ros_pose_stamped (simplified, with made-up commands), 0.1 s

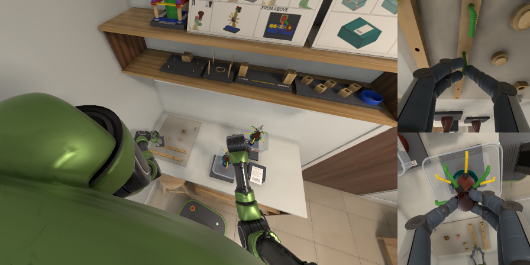R 484 28 294, 0 0 -100, -100 -6 0, 15, tips 0 -16 144, 12 16 146, -12 16 146. L 413 546 58, 15 -30 -94, 97 24 8, 1, tips 0 10 145, 12 -8 146, -12 -8 146. Base. Camera 95 36 1019, 48 26 -83, 48 -88 0
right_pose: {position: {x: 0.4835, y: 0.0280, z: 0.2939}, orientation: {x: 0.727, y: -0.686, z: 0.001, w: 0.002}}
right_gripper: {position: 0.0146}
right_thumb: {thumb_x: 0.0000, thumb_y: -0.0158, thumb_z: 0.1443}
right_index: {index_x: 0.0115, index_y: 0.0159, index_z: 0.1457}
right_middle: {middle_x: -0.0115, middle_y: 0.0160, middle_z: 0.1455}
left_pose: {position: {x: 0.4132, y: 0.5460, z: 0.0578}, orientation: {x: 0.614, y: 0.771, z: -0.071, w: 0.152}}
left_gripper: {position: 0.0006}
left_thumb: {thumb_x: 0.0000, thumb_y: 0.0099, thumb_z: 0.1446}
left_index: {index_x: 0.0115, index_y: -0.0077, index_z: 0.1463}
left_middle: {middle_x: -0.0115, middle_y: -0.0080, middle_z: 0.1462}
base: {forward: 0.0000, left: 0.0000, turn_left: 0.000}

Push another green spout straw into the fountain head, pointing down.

right_pose: {position: {x: 0.4843, y: 0.0277, z: 0.2943}, orientation: {x: 0.728, y: -0.685, z: 0.002, w: 0.002}}
right_gripper: {position: 0.0004}
right_thumb: {thumb_x: 0.0000, thumb_y: -0.0068, thumb_z: 0.1413}
right_index: {index_x: 0.0115, index_y: 0.0069, index_z: 0.1427}
right_middle: {middle_x: -0.0115, middle_y: 0.0060, middle_z: 0.1415}
left_pose: {position: {x: 0.4137, y: 0.5455, z: 0.0607}, orientation: {x: 0.614, y: 0.771, z: -0.071, w: 0.151}}
left_gripper: {position: 0.0000}
left_thumb: {thumb_x: 0.0000, thumb_y: 0.0030, thumb_z: 0.1418}
left_index: {index_x: 0.0115, index_y: -0.0020, index_z: 0.1442}
left_middle: {middle_x: -0.0115, middle_y: -0.0028, middle_z: 0.1440}
base: {forward: 0.0001, left: 0.0000, turn_left: 0.000}
